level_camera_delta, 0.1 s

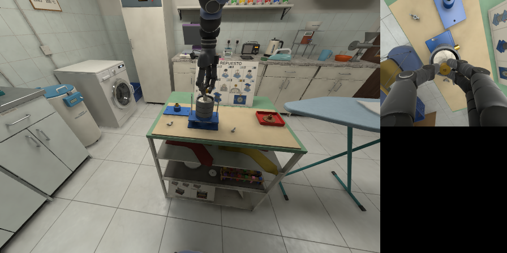R 74 251 596, 1 100 0, 58 0 81, 12, tips 0 -18 176, 15 16 178, -15 16 178. Base. Camera 465, 0 63 78, 100 0 0

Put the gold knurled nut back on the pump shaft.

R496499502500500500488t500512495i500492497m500489496 B500500500
